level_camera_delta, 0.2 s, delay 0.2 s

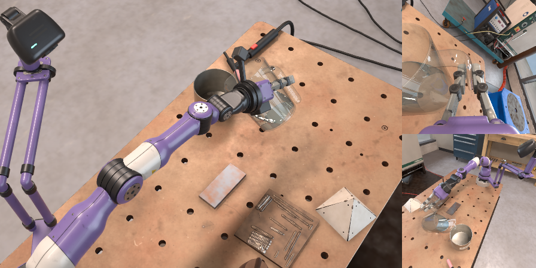R 180 793 706, 73 31 61, 60 -70 -37, 9. Camera 1001, -1 82 58, 100 1 0

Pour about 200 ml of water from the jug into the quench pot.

R488488508495500490491
